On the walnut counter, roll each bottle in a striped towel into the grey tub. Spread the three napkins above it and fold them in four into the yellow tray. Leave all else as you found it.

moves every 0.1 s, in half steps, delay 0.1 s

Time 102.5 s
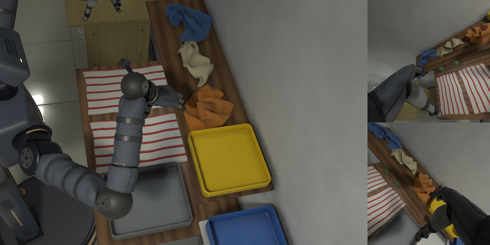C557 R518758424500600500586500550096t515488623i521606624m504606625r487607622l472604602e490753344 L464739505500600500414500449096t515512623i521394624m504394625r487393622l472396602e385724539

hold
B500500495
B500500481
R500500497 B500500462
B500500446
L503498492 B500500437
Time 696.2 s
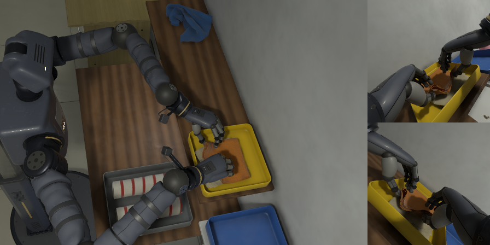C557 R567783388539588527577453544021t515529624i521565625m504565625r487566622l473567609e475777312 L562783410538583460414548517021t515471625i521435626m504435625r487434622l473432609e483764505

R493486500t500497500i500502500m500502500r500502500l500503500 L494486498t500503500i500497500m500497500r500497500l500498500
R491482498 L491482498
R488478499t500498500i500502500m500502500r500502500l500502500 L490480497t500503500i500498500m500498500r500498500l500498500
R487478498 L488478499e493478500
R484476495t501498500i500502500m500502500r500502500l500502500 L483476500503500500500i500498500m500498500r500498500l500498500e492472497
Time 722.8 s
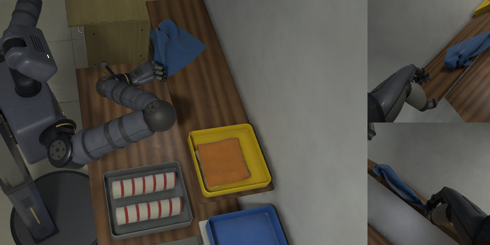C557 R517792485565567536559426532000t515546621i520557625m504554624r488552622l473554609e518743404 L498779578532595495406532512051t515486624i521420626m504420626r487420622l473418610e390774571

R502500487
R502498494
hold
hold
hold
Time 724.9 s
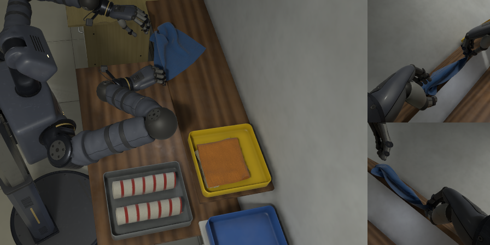C557 R517792482564568536559426533000t515546621i520557625m504554624r488552622l473554609e518743401 L496785530562578489424563514041t515481624i521425626m504425625r487424622l473422609e377782572

L520526440498500486500i500501500
L520526453498500489500e540534500
L520524470499500492500
L519524481
L518520489
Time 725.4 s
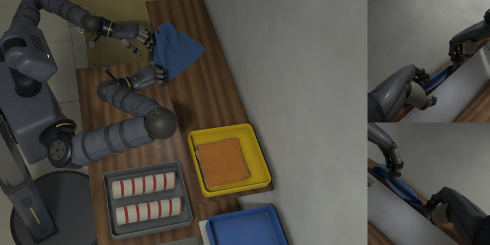C557 R517792482564568536559426533000t515546621i520557625m504554624r488552622l473554609e518743401 L502792515570570487431571513040t515480624i521426626m504425625r487425622l473423609e387791572

L520516493
L520512497
L520510500
L520506500
L520504503
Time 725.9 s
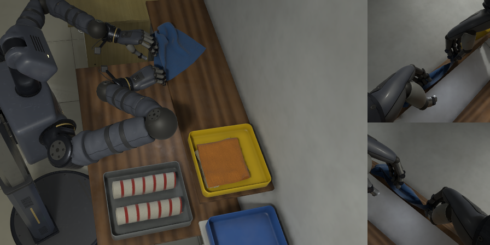C557 R517792482564567536559426533000t515546621i520557625m504554624r488552622l473554609e518743401 L507797513571570487432572513040t515480624i521426626m504425625r487425622l473423609e394795571

L518502503
L515502503
L512500501
L506500499
L503500500
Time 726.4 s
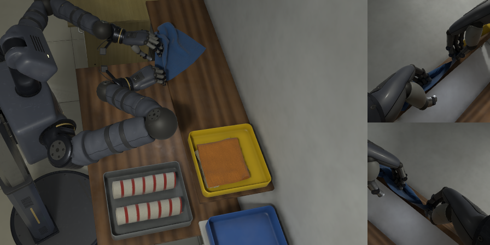C557 R517792483564567536559426533000t515546621i520557625m504554624r488552622l473554609e518743401 L511797514571570487432572513040t515480624i521426626m504425625r487425622l473423609e397796571

hold
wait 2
Lt500497500i500502500m500501500r500507500l500507500
L501498498t500493499i500505499m500502499
L503496500t500499500i500502500m500501500r500505500l500504500
L504494501t500495499i500503499m500502500r500503500l500502500
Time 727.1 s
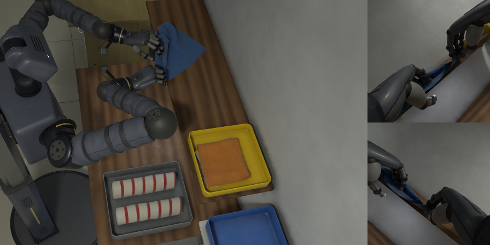C557 R517792482564567536559426533000t515546621i520557625m504554624r488552622l473554609e518743401 L512797514571570487432572513033t515476624i521429625m504427625r487431622l473429609e397796571

L506496499t500499500i500502500m500502500r500500499l499500500
L506496499t500497500i500504500m500505500r500502500l499503500
L506496499t500498501l500502500
L506496499t500497500i500504500m500504500r500504500l500504500
L506494499t500496500i500504500m500505500
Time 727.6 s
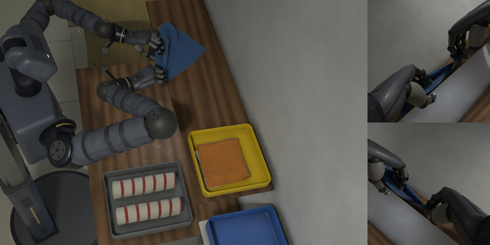C557 R517792482564567536559426533000t515546621i520557625m504554624r488552622l473554609e518743401 L513796514571570487432572513026t515473624i521433625m504431625r487434622l472432610e399795570

L506492499t500496500i500504500r500504500l500505500
L506492499i500504500m500505500r500503500
L504492498t500497500i500504500m500505500r500505500l500505500
L503490500t500496500i500504500m500505500
L503490500t500496500i500504500m500505500r500505500l500504500
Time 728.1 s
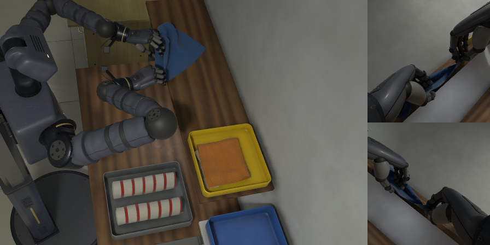C557 R517792482564567536559426533000t515546621i520557625m504554624r488552622l473554609e518743401 L515794514571570487432572513014t515468624i521440625m504439625r487440622l472438610e400793570

L503490500t500496500i500504500m500505500
L503492500i500501500m500501500l500503500
L503494500t500494498i500503499m500501499r500504500l500505500
Lt501487496i499507498m500503499r500505500l500505500
Lt501484494i499509497m500505498
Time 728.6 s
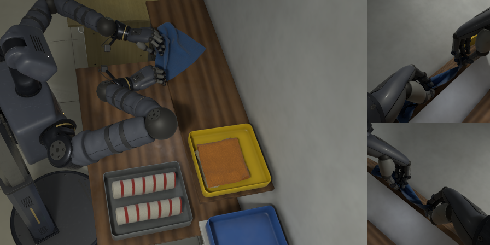C557 R517792482564567536559426533000t515546621i520557625m504554624r488552622l473554609e518743401 L516792514571570487432572513002t516461623i521445625m504444625r487446622l472444610e401792570

Lt501488496
Ll500501500
Lt501488495i500508497r500501500
Lm500502500l500501500
hold
hold
Li499509497
hold
Ll500501500
Lm501502499r500501500
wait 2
L498498499
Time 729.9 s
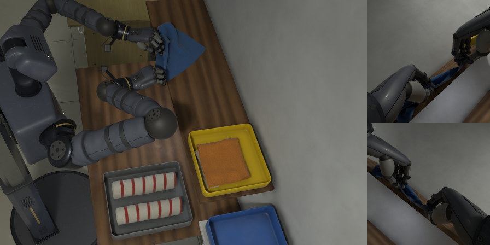C557 R517792482564567536559426533000t515546621i520557625m504554624r488552622l473554609e518743401 L516792514571570487432572513000t515458623i521445625m505447624r487451622l473449610e401792570

L496496499
L491494498
L487492498
L484490495
L484488495
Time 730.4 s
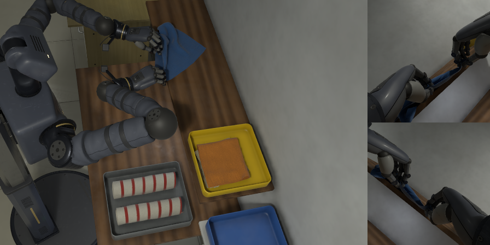C557 R517792483564567536559426533000t515546621i520557625m504554624r488552622l473554609e518743401 L513790513571570487432572513000t515458623i521445625m505447624r487451622l473449610e400792571

L484488495
L481488496500502500500
L481488496
L482486497
L484488495
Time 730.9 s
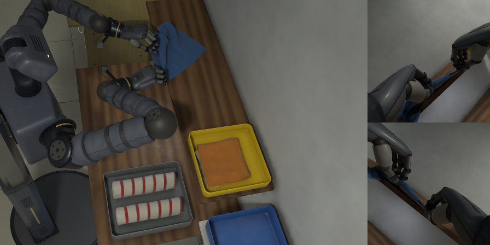C557 R517792483564567536559426533000t515546621i520557625m504554624r488552622l473554609e518743401 L508787512571570487432572513000t515458622i521445625m505447624r487451622l473449610e396790571

L485490497
R500500500 L490494497
L494496498
hold
hold
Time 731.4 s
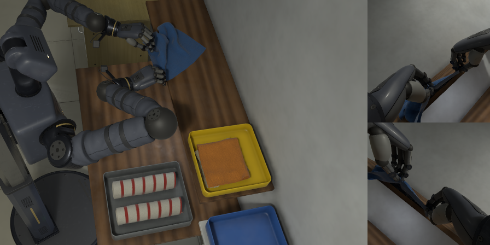C557 R517792483564567536559426533000t515546621i520557625m504554624r488552622l473554609e518743401 L506785511571570486432572513000t515457622i521445625m505447624r487451622l473449610e395789571

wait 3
Lt501492498i499507498m500501500
Lt501495499i499506498
L499500502t501497499i500505498m499500500
L499498504i500505499r500501500l500501500
L497498508t500498500i500504499
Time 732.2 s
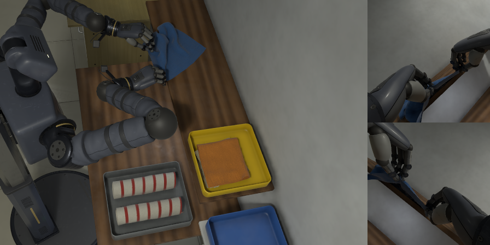C557 R517792483564567536559426533000t515546621i520557625m504554624r488552622l473554609e518743401 L506785512571570486432572513000t515458623i521445626m504447625r487451622l473449610e394789572

L496498509t500499500e489494502
L496498509498498499500t500499500e490492500
L496498512e490496500
L496498512500498500500
L496498512i500503499
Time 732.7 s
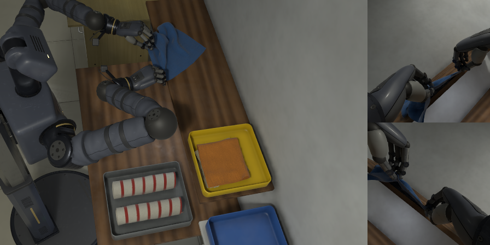C557 R517792483564567536559426533000t515546621i520557625m504554624r488552622l473554609e518743401 L505785514571569487432572512000t516460624i521445626m504447625r487452622l473449610e392788572

L496496512500498500500
L498498513t499498499
L496498512500498500500
L496498512
L496498509500498500500
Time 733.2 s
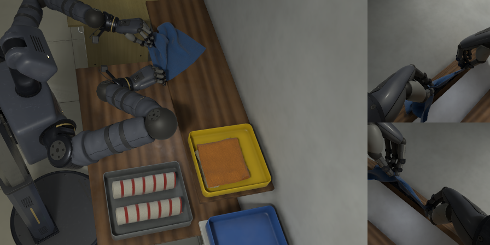C557 R517792483564567536559426533000t515546621i520557625m504554624r488552622l473554609e518743401 L504785518571569488432572511000t516460624i522446626m504447624r487452622l473449610e389787572

L497498510
L496498512500498500500
L496498512
L496498512500498500500
L496498512500496500500
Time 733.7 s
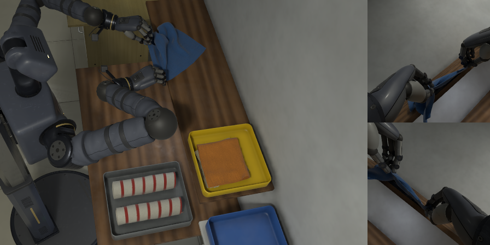C557 R517792483564567536559426533000t515546621i520557625m504554624r488552622l473554609e518743401 L503784521571569489431572510000t515460624i522446625m504447624r487452622l473449610e387787572

L496498512
L497498510
L496498512
L496498512500498500500
L496498512
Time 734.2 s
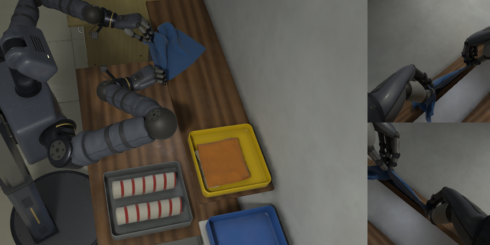C557 R517792483564567536559426533000t515546621i520557625m504554624r488552622l473554609e518743401 L503784524571569490431572508000t515460624i522446625m504447624r487452622l473449610e385787572

L496498509500498500500
L496498509
L498498506500498500500t500499500
L499500504
hold
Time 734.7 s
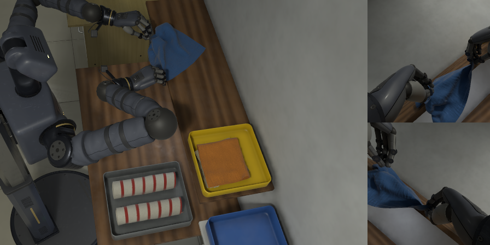C557 R517792483564568536559426533000t515546621i520557625m504554624r488552622l473554609e518743401 L502784526572569491431572507000t515459624i521447625m504447624r487452622l473449610e383787572

Lr500498500l500498500
hold
Lr500498500
hold
hold
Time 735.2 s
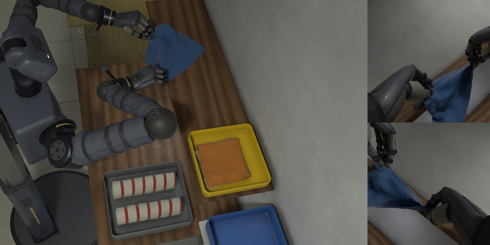C557 R517792483564567536559426533000t515546621i520557625m504554624r488552622l473554609e518743401 L502784526572569491431572507000t515459624i521447625m504447624r487449621l473448610e383787572

hold
hold
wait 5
L497502500500500497500
L495506504499500494500t500497499i499502499
L488512509497502490500t500499500i499500500r500498500l500498500
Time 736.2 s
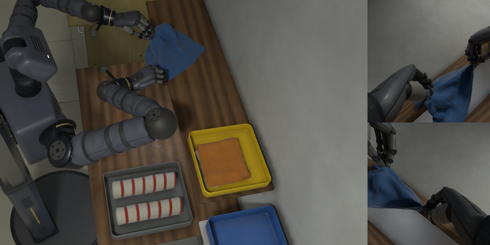C557 R517792483564568536559426533000t515546621i520557625m504554624r488552622l473554609e518743401 L502784526572568491432573507000t515459624i521447625m504447624r487449621l473448610e382788572

L483516513498502486500t500503500i500496500m500496500r500494500l500495500
L479522515499502482500t500507501i500494501m500494501r500492500l500494500
L477524515497502480500t500506501i500495500l500495499
L475526517497504480500t500507500i500494500m500494500r500493500l500494499
L478526516498504479500t500504500i500496500m500496500r500496500l499494500
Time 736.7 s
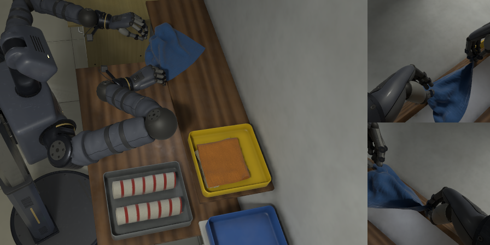C557 R517792483564568536559426534000t515546621i520557625m504554624r488552622l473554609e518743401 L497789529581557488444582507008t515465624i521442625m504441625r487441621l473441609e372799570

L478526516497504478500t500506500i500494500m500495500r500494500l499493500
L477526515497504478500
L478528516498504479500t500505500i500495500m500495500r500495500l500494500
L479528515498502479500
L482528514495502476500t500504500i500496500m500496500r500496500l500496500
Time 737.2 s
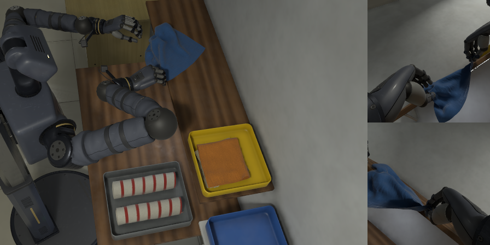C557 R517792483564568536559426534000t515546621i520557625m504554624r488552622l473554609e518743401 L491795534591539484461592507023t515472624i521434625m504434625r487433621l472431609e364821562

L488530513495502476500t500504500i500497500m500497500l500497500
L494532511495502474500
L500532507494502471500i500499500m500498500r500499500
L502534507493502470500
L505534506493502470500i500499500r500499500l500499500
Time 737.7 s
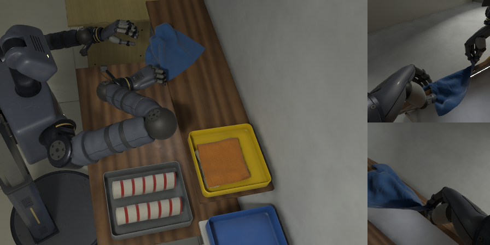C557 R517792483564568536559426534000t515546621i520557625m504554624r488552622l473554609e518743401 L489802537597516481485599503031t514476624i521430625m503430625r487430621l472428609e367849541

L506534505493504470500
L506532505493504470500t501501500i500499500r500499500
L506532505493502470500
L506532505493502470500t500501500i500499500m501499500r500499500l500499500e554536433
L508532503495502469500t500501500e556526442
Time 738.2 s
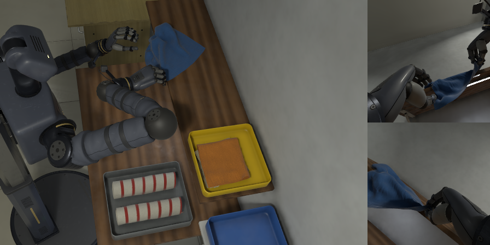C557 R517792483564568536559426533000t515546621i520557625m504554624r488552622l473554609e518743401 L490810538597487479513599496033t515477624i521429625m504429625r487429622l472427609e380863520

L508532503495502469500m500499500e556518454
L506532505493504470500
L506530505493504470500e551504481
L510526503494502471500e547496497
L514524501495502474500t500501500i500499500m500499500r500499500l500499500e545492506
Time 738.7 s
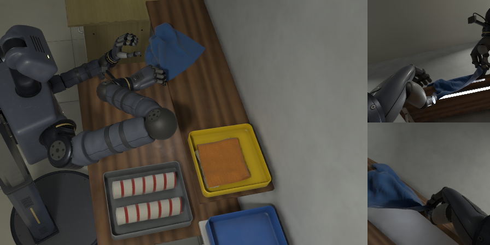C557 R517792483564567536559426533000t515546621i520557625m504554624r488552622l473554609e518743401 L492817539589459478540591490034t515478624i521428625m504428625r487428622l473426609e394866513

L520518500494502478500e545490506
L525510496496500482500e546490504
L529504491496500485500e547488507
L529502491496500485500e543486512
L528502493497500488500e542484511
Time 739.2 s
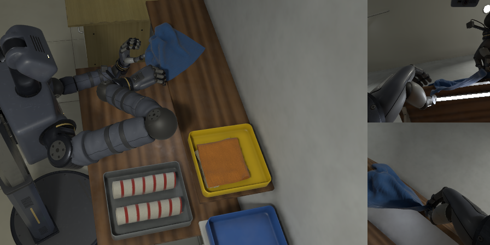C557 R517792483564567536559426533000t515546621i520557625m504554624r488552622l473554609e518743401 L498820538579442480556581486036t515478624i521428625m504427625r487427622l473425609e406863515

L524502495497500490500e537486507
L516502495499500492500
L511502496
hold
hold
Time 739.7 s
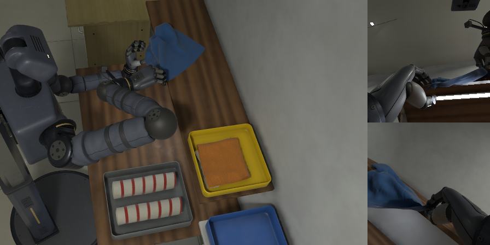C557 R517792483564568536559426533000t515546621i520557625m504554624r488552622l473554609e518743401 L502820537574436481562577484036t515478624i521428625m504427625r487427622l473425609e413860515

hold
L500494500t500499500r500501500l500501500
L502490501t500495500i500503500m500501500r500502500l500502500
L502484501t500498500m500503500
L503480500t500494499i500504499r500503500l500503500
L503476500t500499500i500502500m500503500
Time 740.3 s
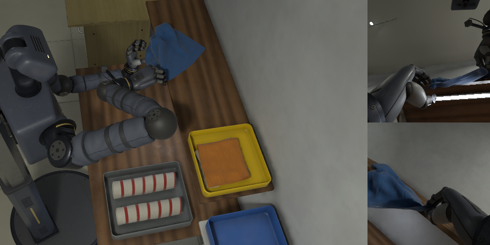C557 R517792483564568536559426533000t515546621i520557625m504554624r488552622l473554609e518743401 L503818537574436481562577485031t515475624i521430625m504429625r487429622l473427609e413860516

L503478500t500496500i500503500m500501500r500504500l500504500e497498510
L503482500t500500501i500501501m500503500e499496512
L503486500498500499500t500495499i500502499
Lt501486496i500508498m500505499
Lt500501500i500501500m500501500
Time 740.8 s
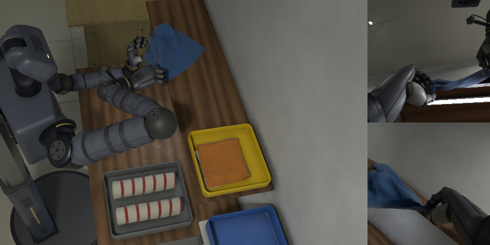C557 R517792483564567536559426533000t515546621i520557625m504554624r488552622l473554609e518743401 L503813537574436481562577484024t515472624i521433625m504433625r487433622l473431609e412859517

Lt500503501i500500501m500502500r500502500l500502500
L500498500t500504501i500497500m500500501r500506500l500506500
Lt501492498i500503499m500502499
Lt500499500i500501500m500501500r500504500l500504500
Lt500494499i500504500m500502500
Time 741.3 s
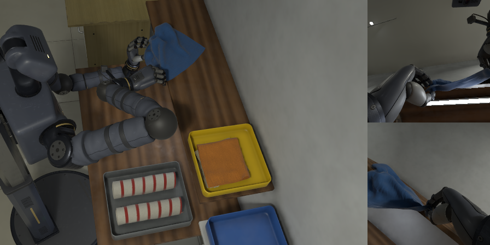C557 R517792483564568536559426533000t515546621i520557625m504554624r488552622l473554609e518743401 L503813537574435482563576484014t516465623i521437624m504436625r487439622l473437609e413859517

Lt501489497i500507499m500504499r500501500l500501500
Lt500502501i500499500m500501500
L500498500t500498500i500501500m500502500r500502500l500502500
Lt501491497i500505498m500504499r500503500l500503500
Lt502481493i499511497m500506498
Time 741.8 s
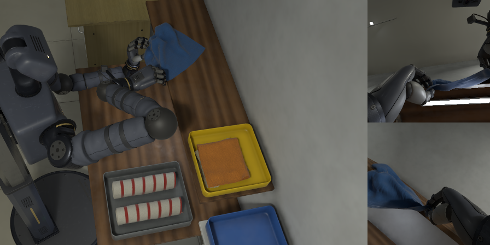C557 R517792483564567536559426533000t515546621i520557625m504554624r488552622l473554609e518743401 L503813537574435482562576484009t516462623i521439624m504438625r487440622l473438609e413859517

Lt499506503i500498502m500501501r500499500l500499500
Lt499504502i500498501m500499501r500501500l500501500
Lt500493498i500505499m500502500r500503500l500503500
Lt499505501i500501500m500500501r500499500l500499500
Lt499504502i500501501m500502501r500501500l500501500
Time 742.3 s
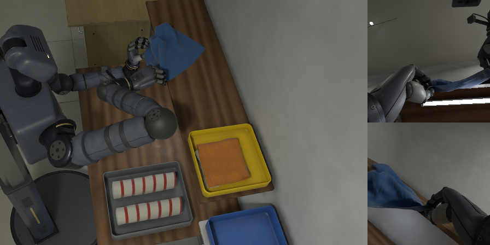C557 R517792483564567536559426533000t515546621i520557625m504554624r488552622l473554609e518743401 L504812537574435482563576484000t516457622i521443624m504443624r487444622l473442609e413859517

L500502500t500501501m501500500r500503500l500503500
Lt501489496i500505498m500503498
L500502500t500498500i500503500m500504500r500503500
Lt500500502i500504501r500505500l500505500
Lt500504501i500499500m500504500r500505500
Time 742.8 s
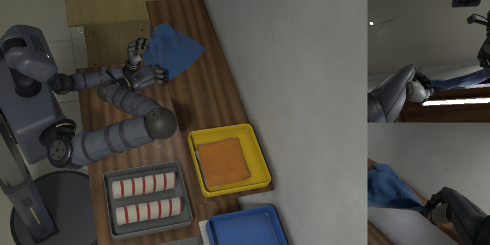C557 R517792483564567536559426533000t515546621i520557625m504554624r488552622l473554609e518743401 L504813537574436482562576484000t515459624i521444626m504445625r487447622l473445609e413859517

Lt500503500m500505500r500505500l500505500
Lm500505500
Lm500505500l500502500
Lt501492498i500504499m500501499r500499500l500499500
Lt502482494i500509497m500502497l500499500
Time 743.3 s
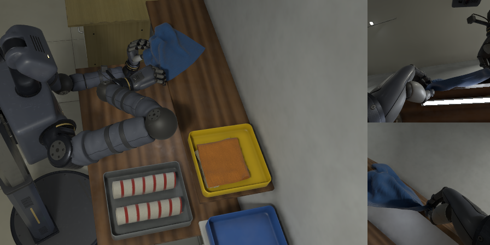C557 R517792483564567536559426533000t515546621i520557625m504554624r488552622l473554609e518743401 L504813537574435482563576484000t515463624i521443625m504452626r487452622l473450609e413859517

Lt503475489i499513495m501505496
Lt502477489
Lr500501500
hold
Ll500501500
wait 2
L496498499502500504500
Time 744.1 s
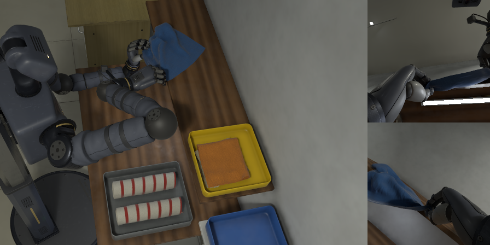C557 R517792483564567536559426533000t515546621i520557625m504554624r488552622l473554609e518743401 L504813537574435482563576484000t516458623i521445625m505451625r487452622l473450609e413859517

L493494500503500510500e473504517
R500498500 L487488500504498515500e451506529
R498496499499498502500 L483482500505496521500e438508526
R498494499 L478478499507494528500
R498494499499498502500 L475474497508494533500
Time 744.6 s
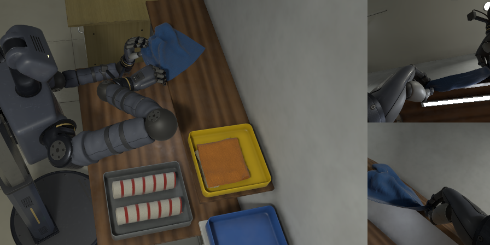C557 R517792483563568537559427534000t515546621i520557625m504554624r488552622l473554609e518743400 L501810537584449481550586489000t516458624i521445625m505451625r487452622l473450609e400861523

R500494500498498503500 L475472497507494535500
R502494501499498504500 L477472498505494534500
R503492500499496504500 L480470500505492534500
R503488500498494503500 L483468500505490534500
R503486500498494503500 L486466499503490532500
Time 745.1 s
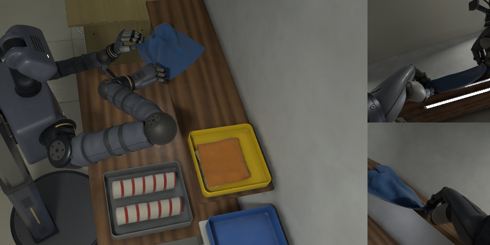C557 R517790483560571537560429538000t515547621i520557625m504554624r488552622l473554609e518743395 L496803537597479485521598496000t516458624i521445625m505450625r487452622l473450609e381859530

R502486501496496505500 L487464498503490532500
R503486502496496505500 L488466499502490534500
R503486502496494505500 L487466500502490534500
R503486502496494505500 L488464499502490534500
R504488501496496505500 L490464497502490534500
